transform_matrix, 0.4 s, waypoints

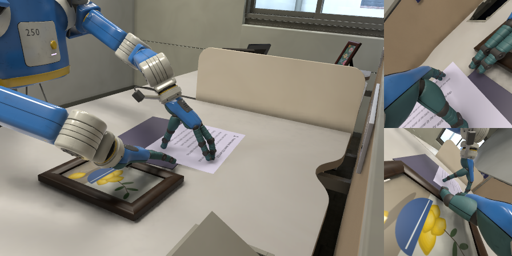R 645 -300 733, 7 20 -98, 36 91 21, 49, tips 72 84 73, 27 143 97, 4 153 102. L 684 -122 762, -4 1 -100, -100 6 4, 96, tips 15 12 123, 23 -120 117, 4 -124 121. Base. Camera 967 -898 1135, -30 89 -35, 94 35 7
right matrix: -0.932 0.356 0.073 0.645 0.363 0.911 0.196 -0.300 0.003 0.209 -0.978 0.733; gripper: 0.049; thumb: 0.072 0.084 0.073; index: 0.027 0.143 0.097; middle: 0.004 0.153 0.102
left matrix: -0.057 -0.998 -0.038 0.684 -0.998 0.056 0.008 -0.122 -0.006 0.039 -0.999 0.762; gripper: 0.096; thumb: 0.015 0.012 0.123; index: 0.023 -0.120 0.117; middle: 0.004 -0.124 0.121
base: 0.000 0.000 0.000

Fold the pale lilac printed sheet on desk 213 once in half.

right matrix: -0.931 0.356 0.076 0.645 0.364 0.912 0.188 -0.299 -0.002 0.203 -0.979 0.733; gripper: 0.050; middle: 0.004 0.152 0.103
left matrix: -0.057 -0.998 -0.041 0.685 -0.998 0.057 -0.001 -0.122 0.003 0.041 -0.999 0.759; gripper: 0.091; thumb: 0.016 0.006 0.125; index: 0.022 -0.110 0.123; middle: 0.004 -0.111 0.125
base: 0.000 0.000 0.001
